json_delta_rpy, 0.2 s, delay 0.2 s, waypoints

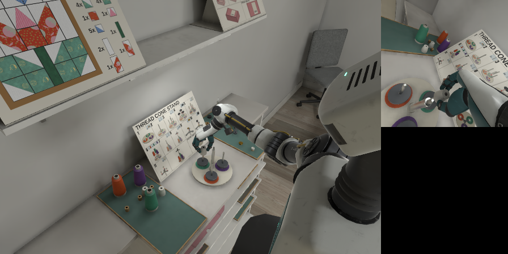R 472 -513 116, 0 0 -100, 81 59 0, 24, tips 15 27 124, 24 65 125, 7 66 125, -10 43 56, -22 42 51. Base. Camera 90 311 941, 38 -70 -61, -87 -49 1

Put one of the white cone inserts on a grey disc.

{"arm": {"position": {"x": 1.7, "y": 0.1, "z": -43.9}, "rotation": {"roll": -0.2, "pitch": -0.1, "yaw": 0.0}, "grip": 0.09, "thumb": {"thumb_x": 0.8, "thumb_y": 8.6, "thumb_z": -1.9}, "index": {"index_x": -0.6, "index_y": -4.0, "index_z": -1.0}, "middle": {"middle_x": -0.1, "middle_y": -4.8, "middle_z": -1.5}, "ring": {"ring_x": -0.1, "ring_y": 0.3, "ring_z": -0.2}, "little": {"little_x": 0.7, "little_y": -0.8, "little_z": 0.6}}, "base": {"forward": -0.1, "left": 0.0, "turn_left": 0.0}}
